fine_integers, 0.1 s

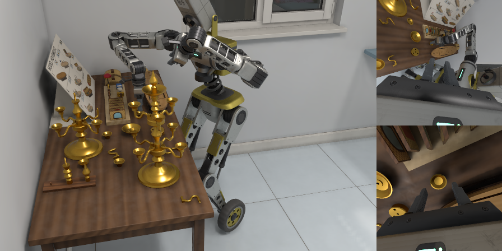R 317 -175 842, 0 0 -100, -64 -77 0, 61. L 407 186 1213, -12 -79 -61, -66 -39 64, 24. Base. Camera 1362 1297 1743, -59 -63 -50, -73 69 -1
31668,-17539,84210,-29518,10745,57,6073,40729,18635,121263,20612,-8611,2622,2428,0,0,0

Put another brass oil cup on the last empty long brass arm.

32071,-17814,82208,-29511,10745,36,6073,40744,18627,121254,20628,-8584,2613,2428,-1,-7,-1
